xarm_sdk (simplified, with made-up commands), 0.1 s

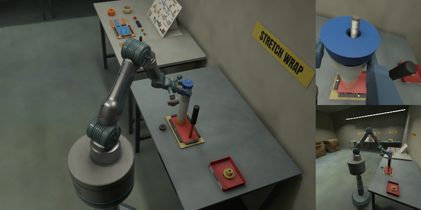R 659 55 328, 75 -36 -56, -42 -91 1, 85. Base. Camera -344 -797 1551, 46 52 -72, 79 -61 6
arm.set_servo_cartesian([658.6, 54.7, 327.6, 179.0, -56.0, -24.3])
arm.set_gripper_position(801)
base.move(0.0, 0.0, 0.0)

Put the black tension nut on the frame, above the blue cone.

arm.set_servo_cartesian([653.2, 54.8, 328.1, 179.1, -56.1, -24.3])
base.move(0.1, 0.0, 0.0)
